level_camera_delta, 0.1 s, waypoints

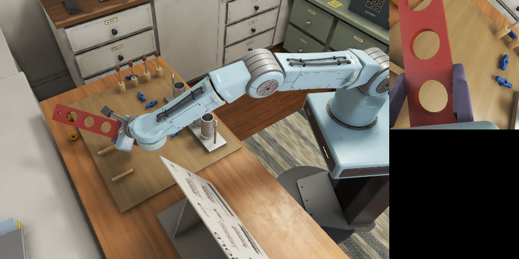R -251 741 659, -62 49 62, 30 -58 76, 56. Camera 1703, -1 76 65, 100 2 0

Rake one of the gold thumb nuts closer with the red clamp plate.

R497493510507493498491
